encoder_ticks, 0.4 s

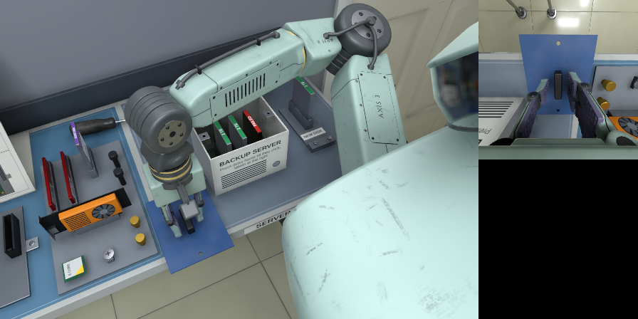R joints 31 108 -71 132 116 -91 104, 476 212 31, 0 0 -100, 0 100 0, 34. Torso joints 561. Camera 104 249 611, 60 -24 -77, -42 -91 -4
2400,3276,1242,3548,3367,1009,3234,34,561

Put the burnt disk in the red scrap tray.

2402,3306,1314,3500,3434,960,3221,34,561
